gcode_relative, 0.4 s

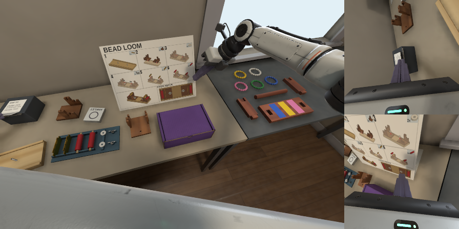R 658 -27 948, 17 50 -85, 54 -77 -34, 0. L 347 776 898, 86 -7 -50, -50 -16 -85, 0. Base. Head 8 55. Camera 142 11 1356, 57 8 -81, 15 -99 0

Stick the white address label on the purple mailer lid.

T1 G91 G1 X0.0 Y0.0 Z0.0 A0.0 B0.0 C0.0 S2.2
T2 G91 G1 X-2.6 Y-1.3 Z43.7 A0.0 B0.0 C0.0 S0.0
